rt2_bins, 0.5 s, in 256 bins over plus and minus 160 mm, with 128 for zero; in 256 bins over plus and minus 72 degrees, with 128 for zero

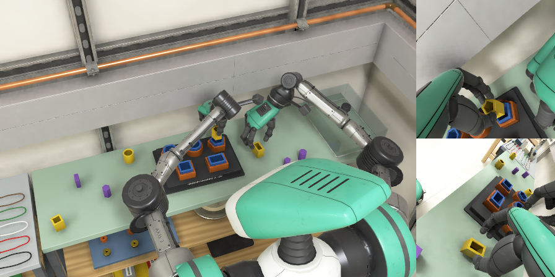R 595 -164 881, 0 0 -100, -11 99 0, 38, tips 15 20 124, 23 74 126, 6 74 125, -10 40 66, -21 39 60. L 656 -48 924, 1 0 -100, -100 3 -1, 20, tips 15 -28 124, 25 -63 125, 7 -63 126, -10 -43 56, -22 -42 51. Base. Camera -303 346 1975, 64 -24 -73, -36 -93 0

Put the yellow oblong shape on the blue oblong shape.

0 129 128 109 128 128 128 187 128 133 128 128 120 128 128 122 128 128 128 128 128 128 128 127 127 115 129 128 129 241 128 128 128 128 128 128 128 128 128 128 128 128 128 128 128 128 128 128
